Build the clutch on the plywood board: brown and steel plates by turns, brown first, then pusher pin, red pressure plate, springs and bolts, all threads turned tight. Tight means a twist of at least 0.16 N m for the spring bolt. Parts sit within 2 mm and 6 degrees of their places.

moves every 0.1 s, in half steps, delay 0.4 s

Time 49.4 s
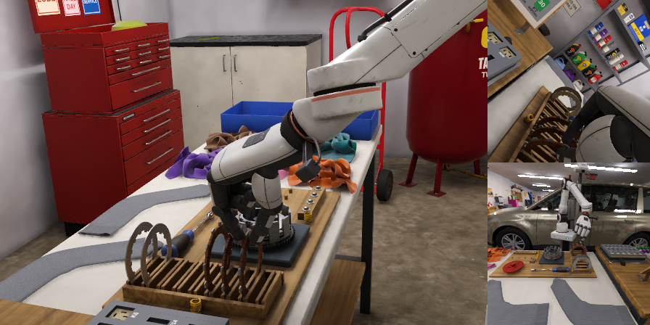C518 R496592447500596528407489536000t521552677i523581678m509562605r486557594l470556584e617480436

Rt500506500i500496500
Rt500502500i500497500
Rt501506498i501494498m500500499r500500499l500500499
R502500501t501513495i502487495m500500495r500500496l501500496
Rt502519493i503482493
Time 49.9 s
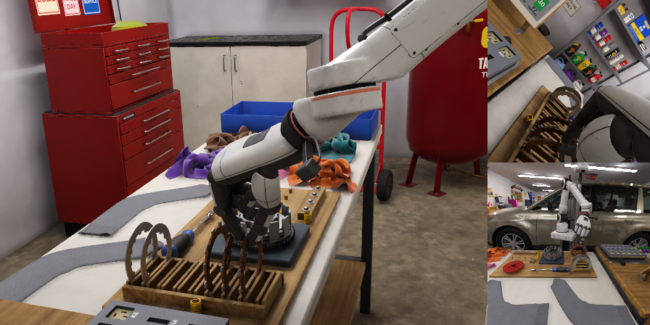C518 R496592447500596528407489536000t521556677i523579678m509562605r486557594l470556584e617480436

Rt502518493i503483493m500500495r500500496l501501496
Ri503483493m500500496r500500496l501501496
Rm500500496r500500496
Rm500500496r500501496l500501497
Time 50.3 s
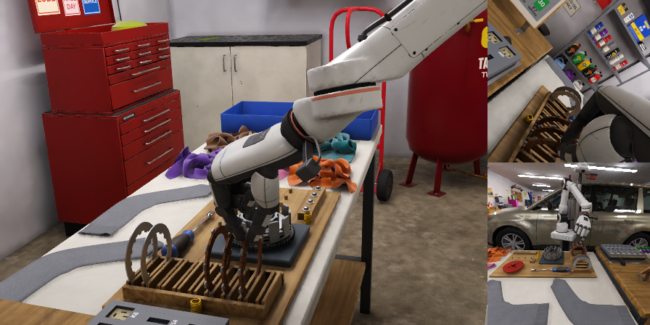C518 R496592447500596528407489536000t521558677i523577678m509562604r486557592l470556583e617480436

Rm500500496r500501496l500501497
Rm500500496r499501496l500501497
Rm500500496r499501496l500501497
R502494501
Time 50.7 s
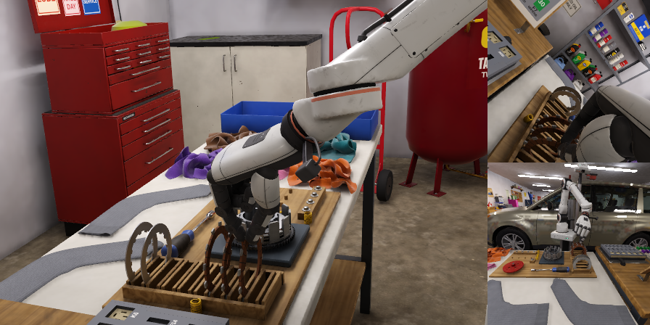C518 R496592447500596528407490536000t521558676i523576678m509562597r486557587l470557577e617480436

R502484501m500501497r500502498l500501499
R502466501
R503446504
R503426517496504500500m500501499r499502499
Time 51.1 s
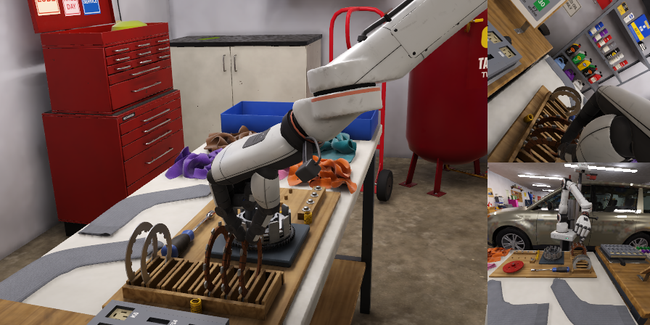C518 R496592447500596528407490536000t521558676i523576678m509562592r486558582l470558574e617480436

R504410538490510497500
R502412565479522492500
R498428590466536488500
R496456605454546484500
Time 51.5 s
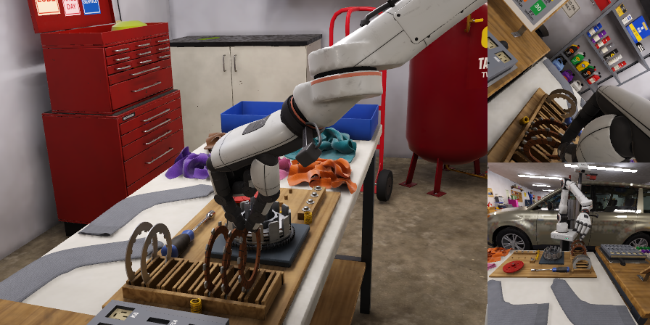C518 R496584447499596528407489536000t521558676i523576678m509563590r486560580l469559573e623479437

R496490605450550484500
R499516602450550484500
R505530600452552484500
R507536599452552484500
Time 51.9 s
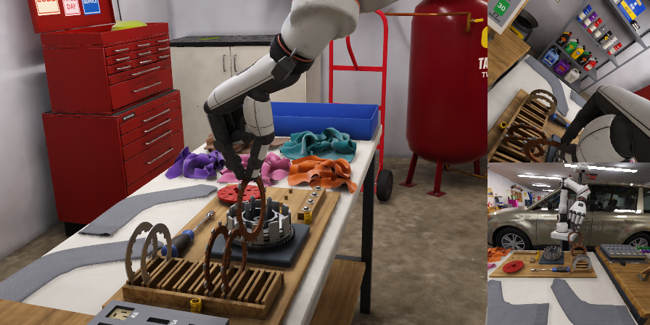C518 R497567462509599507417504555000t521558676i523576678m509564589r485561579l469559572e621479440

R514540596452552485500
R520544592452552485500
R522546587452550484500
R526550584450550484500
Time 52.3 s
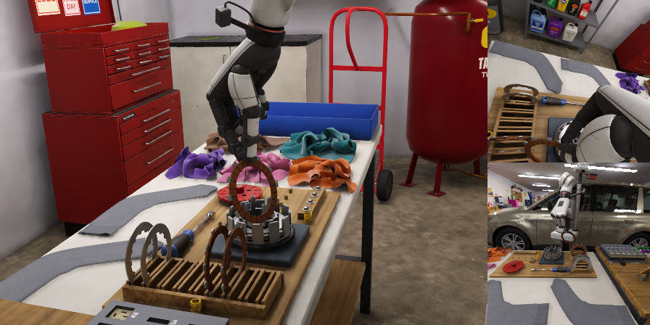C518 R497570479515594469441534573000t521558676i523576678m509564589r485561579l469559572e609482447

R531552577450552484500
R533552569452550485500
R534552563453548486500
R528542547461540488500
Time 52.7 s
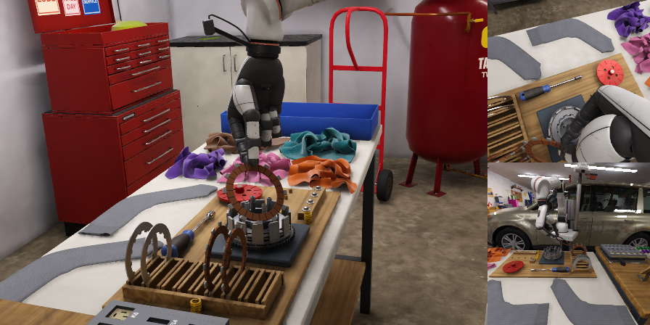C518 R500580499502570428481571568000t521558676i523576678m509564589r485561579l469559572e594494469

R521528530473528491500
R511514514485514495500
R506504505
R503500499
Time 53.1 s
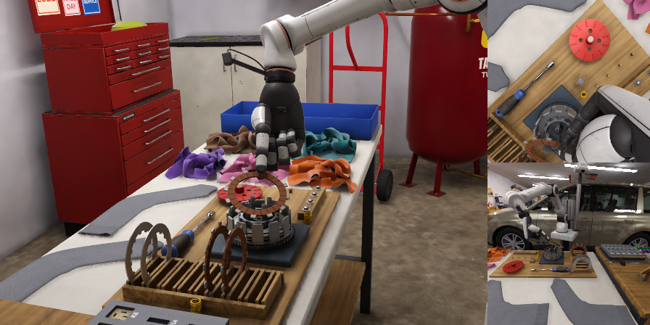C518 R506590513477541412511591539000t521558676i523576678m509564589r485561579l469559572e592505485

hold
hold
hold
Rt504518494
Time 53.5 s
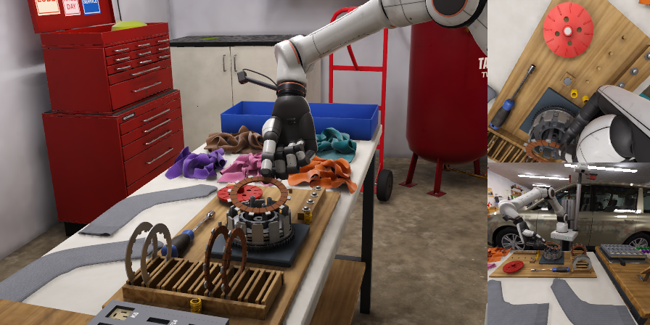C518 R508592516470532410517594528000t520558676i523576678m509564589r485561579l469559572e592507488

R502498496
hold
hold
R503498499499502502500
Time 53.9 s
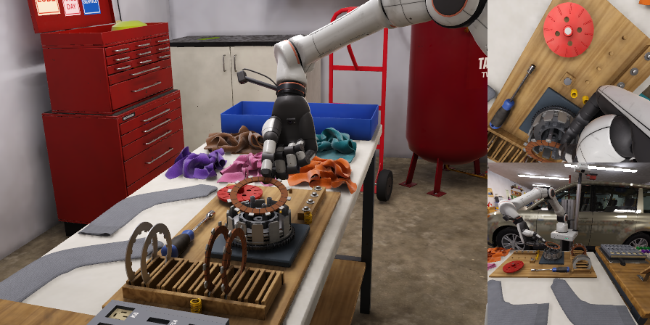C518 R508592516470533410517594529000t520558676i523576678m509564589r485561579l469559572e592507488

hold
R503500499498500499500
R502506501495502497500
R502516501490506497500
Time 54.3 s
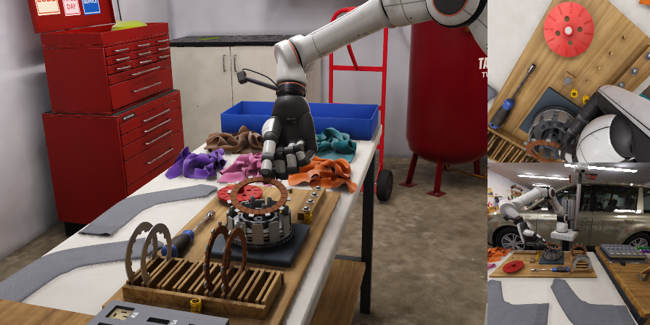C518 R508592516470533410517594529000t521558676i523576678m509564589r485561579l469559572e592507488

R505526503486508497500
R508532502484508497500
R506530501490506497500
R503524499496504500500
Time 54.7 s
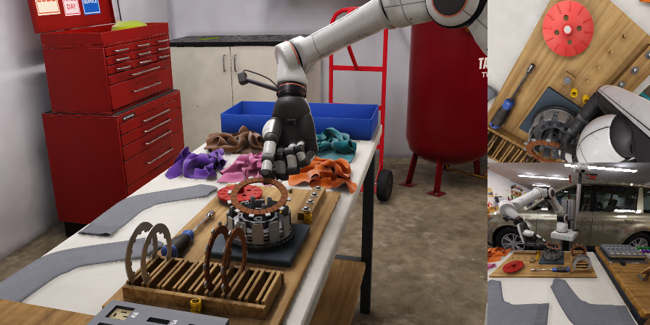C518 R508593516468530410518595526000t521558676i523576678m509564589r485561579l469559572e591508490

R501514498
R503510499
hold
Rt505518494
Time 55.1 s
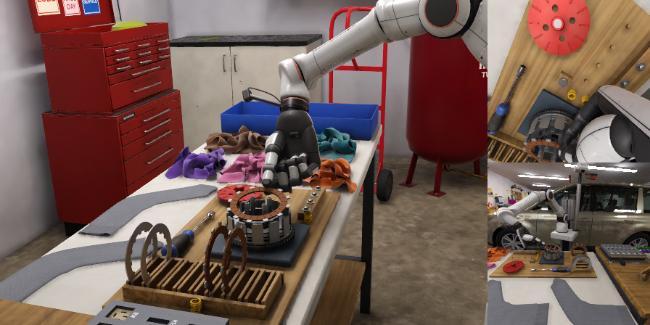C518 R508600516464523409521596516000t521558676i523576678m509564589r485561579l469559572e590513493

hold
hold
R500496500t502509497i501492497
R500494500501500498500t499500500i500499500
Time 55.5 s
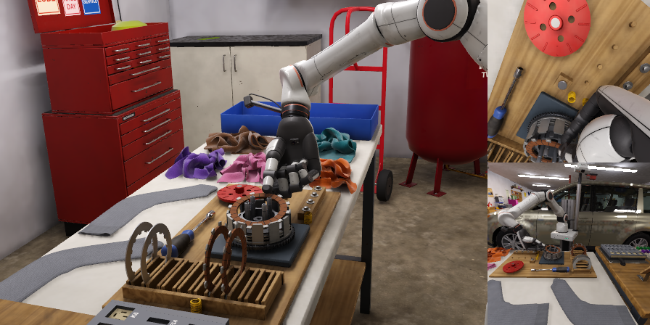C518 R508602516464522409521597516000t521558676i523576678m509564589r485561579l469559572e590513494

R502492505508500497500t500499500i500501500
R504488511516500494500t500499500i500501500
R505486509532500489500t501499499i500502499
R504488502548500483500t500497500i499503500
